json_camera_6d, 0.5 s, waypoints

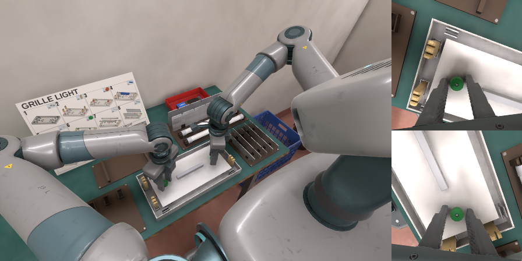R 71 113 834, -3 68 73, -1 -73 68, 35. L -115 195 751, -4 68 73, 49 -62 61, 35. Base. Camera 734, 3 -68 -73
{"right": {"position": [0.071, 0.113, 0.834], "rotation": [-0.999, -0.017, -0.028, -0.007, -0.732, 0.682], "gripper": 0.035}, "left": {"position": [-0.115, 0.195, 0.751], "rotation": [-0.869, -0.385, 0.311, 0.494, -0.623, 0.607], "gripper": 0.035}, "base": [0.000, 0.000, 0.000]}

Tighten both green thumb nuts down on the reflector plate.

{"right": {"position": [0.071, 0.112, 0.834], "rotation": [-0.992, 0.068, -0.110, -0.125, -0.732, 0.670], "gripper": 0.013}, "left": {"position": [-0.115, 0.194, 0.751], "rotation": [-0.921, -0.308, 0.239, 0.388, -0.664, 0.639], "gripper": 0.013}, "base": [0.000, 0.000, 0.000]}
